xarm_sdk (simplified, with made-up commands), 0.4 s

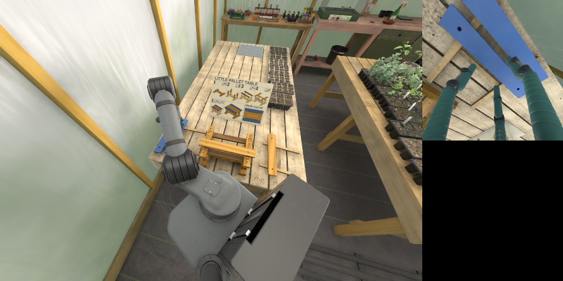R 605 -172 66, 1 0 -100, 88 48 1, 82. Base. Camera -9 117 833, 41 -42 -81, -72 -70 0
arm.set_servo_cartesian([604.8, -172.1, 66.1, 179.4, 0.4, 118.9])
arm.set_gripper_position(544)
base.move(0.0, 0.0, 0.0)

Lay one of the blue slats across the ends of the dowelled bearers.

arm.set_servo_cartesian([599.8, -172.6, 40.9, 180.0, 0.0, 118.9])
base.move(0.1, 0.1, 0.0)
